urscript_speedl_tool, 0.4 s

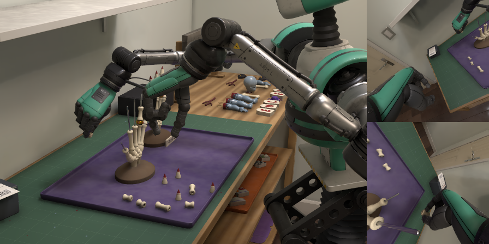R -243 493 1406, -36 86 35, -40 19 -89, 1, tips 15 35 124, 16 58 125, 7 44 65, -10 43 58, -22 42 52. L -25 341 999, 0 100 1, 96 0 -28, 10, tips 15 -29 125, 15 -65 126, 6 -43 74, -10 -41 66, -22 -39 60. Base. Camera 644, 1 31 95, 100 -3 0

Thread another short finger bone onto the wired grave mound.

speedl(in_tool([0.045, 0.002, -0.020, 0.20, -0.65, -0.25]), a=5) # right
rq_move(255) # right
set_thumb([0.000, 0.000, 0.000]) # right
set_index([0.000, 0.002, 0.000]) # right
set_middle([0.000, 0.003, -0.002]) # right
set_ring([0.000, -0.001, -0.004]) # right
set_little([0.000, 0.000, 0.000]) # right
speedl(in_tool([0.000, 0.000, 0.000, 0.00, 0.00, 0.00]), a=5) # left
rq_move(227) # left
set_thumb([0.000, 0.000, 0.000]) # left
set_index([0.000, 0.000, 0.000]) # left
set_middle([0.000, 0.000, 0.000]) # left
set_ring([0.000, 0.000, 0.000]) # left
set_little([0.000, 0.000, 0.000]) # left
set_base([0.000, 0.000, 0.000])
